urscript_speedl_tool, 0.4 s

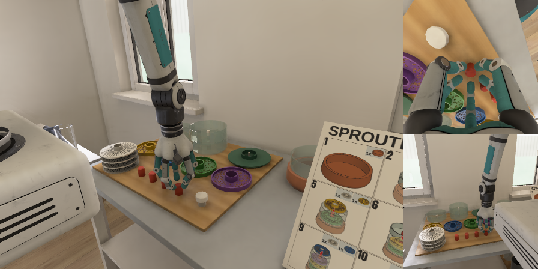R -93 381 612, 0 100 0, -74 0 67, 35, tips 0 -26 145, 24 -8 145, 15 20 145, -15 20 145, -25 -8 145. Base. Camera 434, -2 36 93, 100 6 0

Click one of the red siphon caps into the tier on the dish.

speedl(in_tool([0.000, -0.001, 0.042, 0.00, 0.00, 0.00]), a=5)
rq_move(234)
set_thumb([0.000, 0.029, 0.004])
set_index([-0.027, 0.009, 0.006])
set_middle([-0.017, -0.022, 0.006])
set_ring([0.016, -0.021, 0.005])
set_little([0.024, 0.009, 0.005])
set_base([0.000, 0.000, 0.000])
